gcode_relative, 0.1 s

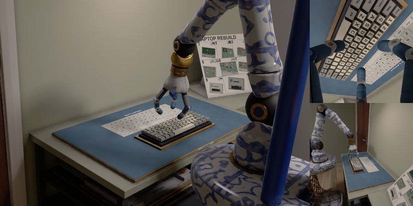R 437 -58 105, 16 -3 -99, 99 2 16, 63, tips 0 -40 144, 34 20 143, -34 20 143. Base. Camera -382 976 635, 61 -71 -36, -74 -67 6

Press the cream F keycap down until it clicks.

G91 G1 X-0.2 Y-0.1 Z17.1 A-0.7 B-5.3 C0.0 S66.2
